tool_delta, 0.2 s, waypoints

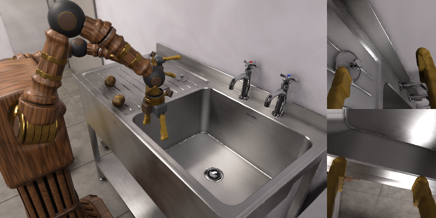R -32 554 728, 0 100 0, 60 0 -80, 100. L 64 529 1243, 93 19 30, 23 -97 -10, 99. Camera 889, 0 54 84, 100 0 0

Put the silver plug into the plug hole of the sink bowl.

R500500500 L499503507498506483500
